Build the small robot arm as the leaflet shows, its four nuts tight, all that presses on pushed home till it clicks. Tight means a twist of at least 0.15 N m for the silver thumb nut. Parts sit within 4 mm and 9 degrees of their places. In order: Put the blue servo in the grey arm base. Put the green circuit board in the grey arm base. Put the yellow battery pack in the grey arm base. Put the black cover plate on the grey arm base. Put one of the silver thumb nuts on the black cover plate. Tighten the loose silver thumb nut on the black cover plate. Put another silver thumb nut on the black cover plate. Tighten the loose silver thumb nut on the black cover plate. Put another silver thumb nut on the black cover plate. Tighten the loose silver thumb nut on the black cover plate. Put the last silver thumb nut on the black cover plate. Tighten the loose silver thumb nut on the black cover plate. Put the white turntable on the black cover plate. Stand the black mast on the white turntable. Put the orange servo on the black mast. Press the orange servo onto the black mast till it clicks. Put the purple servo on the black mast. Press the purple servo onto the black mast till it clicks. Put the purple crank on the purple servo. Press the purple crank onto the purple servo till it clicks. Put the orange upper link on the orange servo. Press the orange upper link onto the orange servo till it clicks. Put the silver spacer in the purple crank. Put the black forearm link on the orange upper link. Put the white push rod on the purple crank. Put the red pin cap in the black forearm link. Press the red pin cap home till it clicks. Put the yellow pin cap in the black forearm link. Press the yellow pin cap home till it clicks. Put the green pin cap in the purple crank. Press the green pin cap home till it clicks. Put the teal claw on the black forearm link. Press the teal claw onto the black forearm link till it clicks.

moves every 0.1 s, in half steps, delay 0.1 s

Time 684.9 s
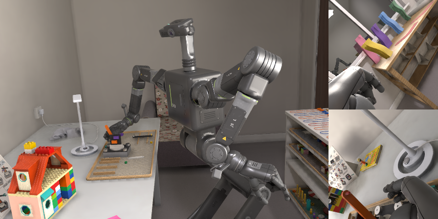C515 R413652702501514401405531503096t516489624i520603625m504598626r487595623l472588609e459569737 L577637469544589491423542548035t515488624i515419625m507456574r490459566l478461560e573538496

hold
hold
hold
hold
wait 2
R499496499511496505500t500510501i500495500m500495500r500495500l500497502
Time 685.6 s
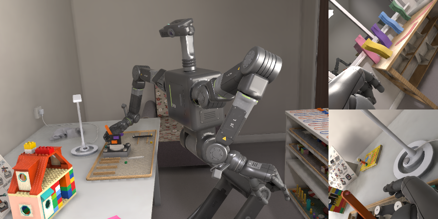C515 R413652702501514401405531503096t515488623i521604625m504606625r488607621l472604602e459569737 L577637469544589491423543548035t515488624i515419625m507456574r490459566l478461560e573538496

R497494497522494512500t500516501i500490500m500489500r500489500l500492504e474470481
R497492494530492518500t500516501i500490500m500488500r500488500l500491504
R498494493533492518500t500514500i500493498m500488500r500488500l500492504
R496490493533490518500t500507500i500492499m500488500r500488500l500493503
R496490493533488518500t500506500i500490500m500488500r500489500l500490502
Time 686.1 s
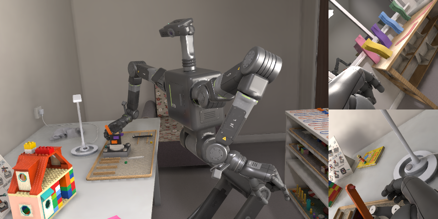C515 R413652702504532405402520503071t515506624i521592625m504593625r488593622l472595607e454561733 L577637469544589491423543548035t515488624i515419625m507456574r490459566l478461560e573538496

R497490492534488516500t501514499m500497500r500494500l500493501
R496490490533488515500t500502500i500498500m500499500r500499500l500499500
R493488490532486516500t500504500i500497500m500498500r500498500l500498500
R493488490532484516500t499495500i500499500
R491486489532482516500t500497500
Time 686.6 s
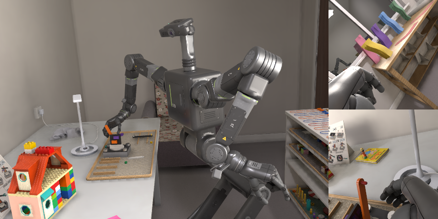C515 R412650700507562422400504495051t515516624i521581625m504583625r488583622l472585609e451550727 L577637469544589491423543548035t515488624i515419625m507456574r490459566l478461560e573538496

R490486488530482515500e489460471
R490486488530480515500e488464469
R490486485530480515500e492464470
R490486485527478515500e495466473
R490486485527476515500
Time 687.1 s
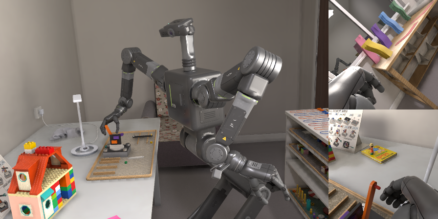C515 R410648698508580440402495480053t515513624i521581625m504582625r488582622l472583609e449540720 L577637469544589491423543548035t515488624i515419625m507456574r490459566l478461560e573538496

R491486483526476514500
R490484482526474514500
R491484480523472514500
R492486482522472515500
R495488482520472514500
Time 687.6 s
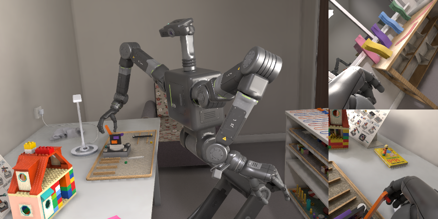C515 R408644695508593464412490454053t515513624i521581625m504582625r488582622l472583609e448532714 L577637469544589492423542548035t515488624i515419625m507456574r490459566l478461560e573538496

R500488480519470515500
R502488480516468515500e514486500
R505490483514466514500e516488504
R508492483514466514500e511488500
R511494483513466515500e507488496
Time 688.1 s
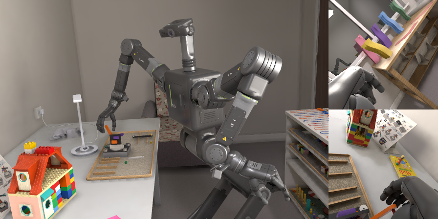C515 R409642691503598481429489430054t515513624i521581625m504582625r488582622l472583609e450528712 L577638469544589492423542548035t515488624i515419625m507456574r490459566l478461560e573538496

R517496483512468517500e507490498
R518496484510468515500e509492503
R521498487510466515500e510492504
R522500488509466517500e511494505
R525502491510468518500
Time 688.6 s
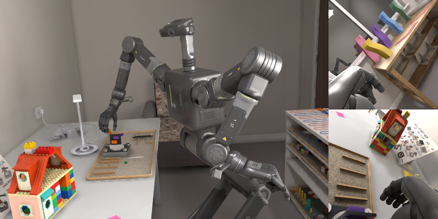C515 R413641687493599491455489411054t515513624i521581625m504582625r488582622l472583609e453525712 L577638469544589492423542548035t515488624i515419625m507456574r490459566l478461560e573538496

R525504494512468517500
R521506495512468517500
R516510498512470517500
R511516500513472515500
R504522501513476512500
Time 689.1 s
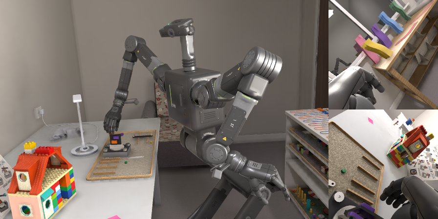C515 R418643686479598497483494402054t515513624i521581625m504582625r488582622l472583609e456525714 L577638469544589492423542548035t515488624i515419625m507456574r490459566l478461560e573538496

R494528500509484508500
R490532499
R492522500
hold
hold
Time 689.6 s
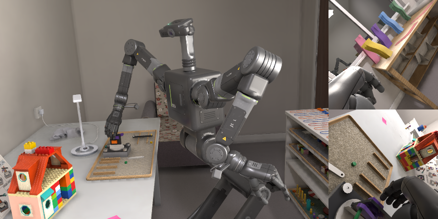C515 R418649686474597500493498400054t515513624i521581625m504582625r488582622l472583609e454530718 L577637469544589492423542548035t515488624i515419625m507456574r490459566l478461560e573538496

hold
R499508499
R496518499503500500500
R493524499504500498500
R491520497
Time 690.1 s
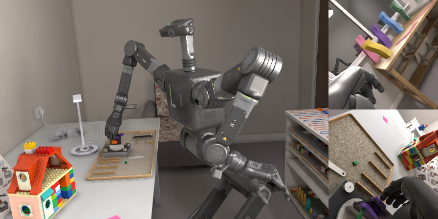C515 R418651686474597501492499400054t515513624i521581625m504582625r488582622l472583609e454532719 L577638469544589492423542548035t515488624i515419625m507456574r490459566l478461560e573538496

R493518499
R494516500e492514503
R496516502
R494514500
R496508499
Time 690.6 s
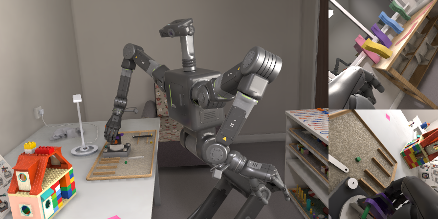C515 R416656686475597502492500400054t515513624i521581625m504582625r488582622l472583609e451536720 L577638469544589492423542548035t515488624i515419625m507456574r490459566l478461560e573538496

hold
hold
hold
R497498500503502500500
Rt500503500i500497500m500497500r500497500l500498500
Rt500505500i500495500m500495500r500495500l500495500
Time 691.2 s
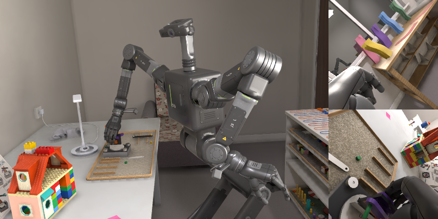C515 R416656686474597503492501400053t515513624i521581625m504582625r488581622l472583609e451537721 L577637469544589492423542548035t515488624i515419625m507456574r490459566l478461560e573538496

R497500500m500495500r500495500
Rt500504500i500495500m500495500r500495500l500495500
Rt500503500i500495500m500495500r500495500l500495500
Rt500503500i500495500m500495500r500495500l500495500
Rt500503500i500495500m500495500r500495500l500495500
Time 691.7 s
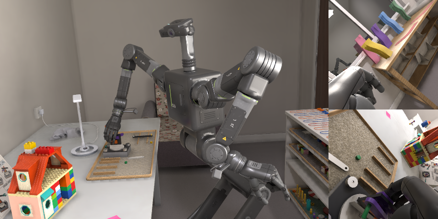C515 R416656686474597503492501400039t515519624i521573625m504573625r488573622l472575609e451537720 L577637469544589492423542548035t515488624i515419625m507456574r490459566l478461560e573538496

Rt499503500i500495500m500495500r500495500l500495500
Rt499504500i501500500m500495500r500495500l500495500
Rt500499500i500499500m500499500r500495500l500495500
Rt500503499i500497499
Rt501507499i500494499m500498499
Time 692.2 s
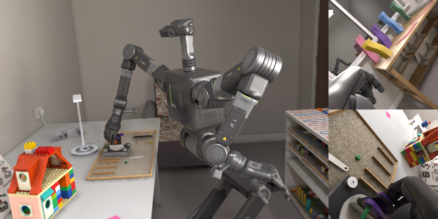C515 R416656686474597503492501400034t515521624i521571626m504570626r488565622l472567609e451537720 L577638469544589492423542548035t515488624i515419625m507456574r490459566l478461560e573538496

hold
Rt500507499i500494499m500497499r500499500l501499500
Rt500507499m500496499
hold
hold
Rm501497499
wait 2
R500500500502500507500
R501500501502500516500
R501502501502500518500
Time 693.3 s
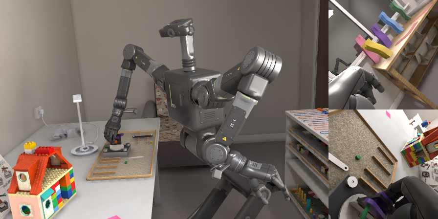C515 R416656686474597503492501400032t515523624i521570625m504569625r488564622l473565609e452537722 L577638469544589492423542548035t515488624i515419625m507456574r490459566l478461560e573538496

R504502501502500518500
R504502501503502520500
R503502500502502518500
R501502499500500511500
hold
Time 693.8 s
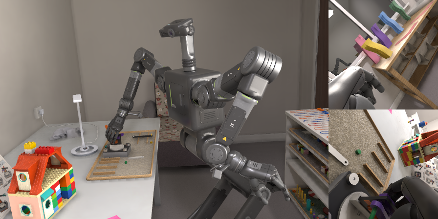C515 R416656686457590506490502400032t515523624i521570625m504569626r488564622l473565609e466546736 L577638469544589492423542548035t515488624i515419625m507456574r490459566l478461560e573538496

hold
hold
hold
R500500506500502508500
R502500504502500516500
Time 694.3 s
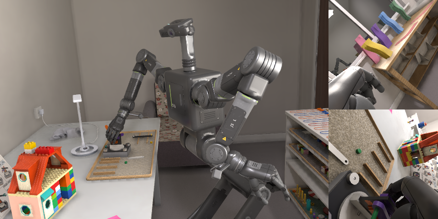C515 R416657686455589505490501400032t515523624i521570625m504569626r488564622l473565609e468547737 L577638469544589492423542548035t515488624i515419625m507456574r490459566l478461560e573538496

R501500501502500518500e555546535
R503502500503500517500
R501502499502500510500
hold
hold
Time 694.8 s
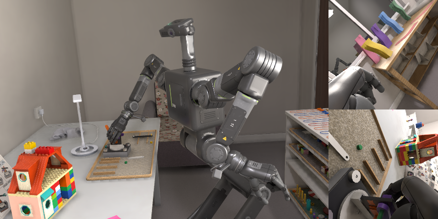C515 R416656686444583507490501401032t515523624i521571625m504570626r488564622l473565609e479557744 L577637469544589492423542548035t515488624i515419625m507456574r490459566l478461560e573538496

hold
Rt502507499i499493499
R500500500500500503500
R501502499500500508500e507508504
R501502499500500514500
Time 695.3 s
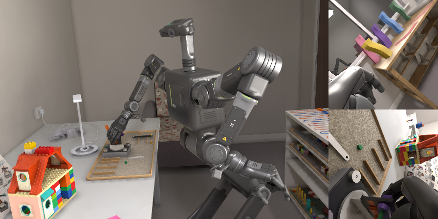C515 R416657686444583507490501401032t515523624i521570626m504570626r488564622l473565609e479557744 L577638469544589492423542548035t515488624i515419625m507456574r490459566l478461560e573538496

R501502501502500516500
R501502501502500513500
hold
hold
R499500501
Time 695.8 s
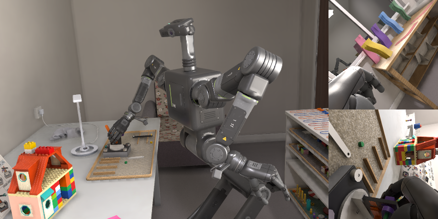C515 R417657686436576507490501401032t515522624i520570626m504570626r488564622l473565609e479558744 L577638469544589492423542548035t515488624i515419625m507456574r490459566l478461560e573538496

hold
hold
R500500500500502506500
R500502500502502510500
R500502500502500513500
R501502501500500511500
